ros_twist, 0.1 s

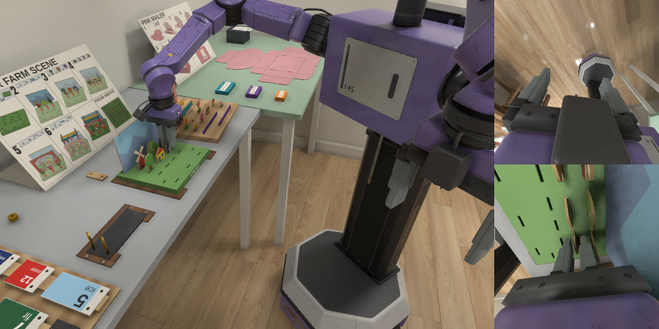R 533 -367 53, 0 0 -100, 61 -80 0, 16. L 460 365 306, 0 0 -100, 0 -100 0, 94. Base. Camera 800 476 595, -44 -67 -59, -84 55 0

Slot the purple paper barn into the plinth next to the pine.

right_twist: {linear: {x: -0.003, y: 0.003, z: 0.006}, angular: {x: 0.00, y: 0.00, z: 0.00}}
right_gripper: {position: 0.016}
left_twist: {linear: {x: 0.000, y: 0.000, z: 0.000}, angular: {x: 0.00, y: 0.00, z: 0.00}}
left_gripper: {position: 0.094}
cmd_vel: {linear: {x: 0.000, y: 0.000}, angular: {z: 0.00}}
